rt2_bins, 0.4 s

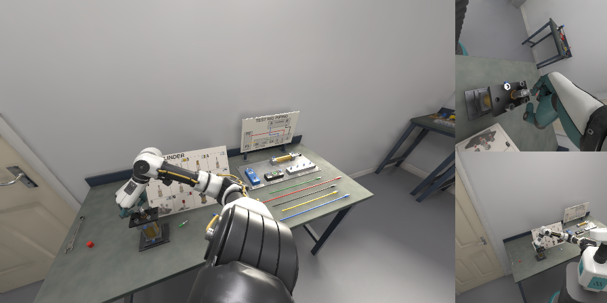R 452 -335 1042, 25 -6 -97, 23 97 0, 8, tips 17 30 106, 18 64 108, 7 43 74, -10 41 65, -22 40 58. Base. Head -74 35. Camera 15 -91 1564, 22 -79 -57, -96 -27 0

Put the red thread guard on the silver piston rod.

0 128 127 161 128 128 128 232 128 128 128 128 128 128 128 128 128 128 128 128 129 127 130 128 128 128 128 128
